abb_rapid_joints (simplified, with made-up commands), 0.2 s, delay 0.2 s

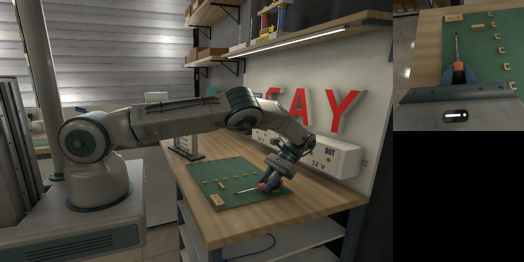R joints 13 77 39 52 -30 104 17, 588 26 909, -70 -3 -72, -4 100 0, 27. Torso joints 606. Base. Camera 193 -513 1285, 25 93 -25, 96 -27 -2
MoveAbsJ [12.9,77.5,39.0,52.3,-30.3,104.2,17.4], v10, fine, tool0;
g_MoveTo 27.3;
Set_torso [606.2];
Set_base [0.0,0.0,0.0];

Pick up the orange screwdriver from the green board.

MoveAbsJ [14.9,68.4,46.3,62.3,-29.8,101.8,13.3], v300, fine, tool0;
g_MoveTo 17.3;
